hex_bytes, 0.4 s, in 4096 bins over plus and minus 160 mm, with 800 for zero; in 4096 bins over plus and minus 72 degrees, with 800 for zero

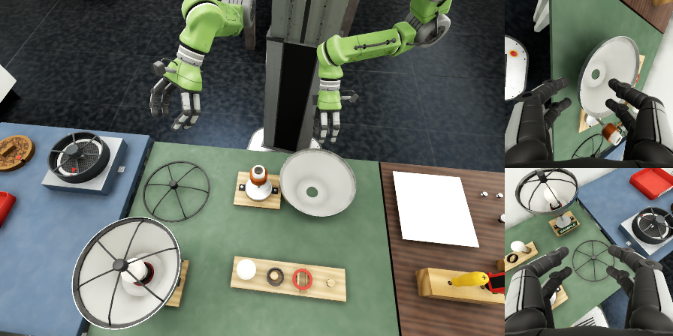R -220 550 452, -42 74 -52, -78 0 63, 57, tips 18 -37 146, 18 36 147, -18 36 147, -18 -36 147. L 225 737 526, 1 82 -57, 1 -57 -82, 57, tips 18 36 146, 18 -37 146, -18 -36 146, -18 36 146. Base. Camera 890, -1 88 48, 100 2 0

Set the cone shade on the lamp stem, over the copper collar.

8008008008008008008A48008008008008008008008008008008008007697DC7E77F27B68798D1800800800800800800800800800800800800800800800
